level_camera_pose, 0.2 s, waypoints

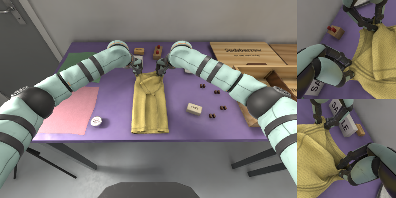R 62 469 490, 0 100 0, -43 0 90, 0, tips 12 37 102, 23 44 104, 3 45 104. L -54 468 493, 0 100 1, -41 0 -91, 0, tips 14 -38 101, 21 -46 104, 4 -46 104. Base. Head 0 45. Camera 517, 0 81 59, 100 0 0
R515617372500600500457500590000t500500500i500500500m500500500 L486617373500600501459500409000t500500500i500500500m500500500 B500500500 E500500

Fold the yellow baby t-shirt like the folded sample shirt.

R515614370499600502458498591000t503520490i493487494m500492496 L486614371500600502459502409000t502483492i496513494m500506497
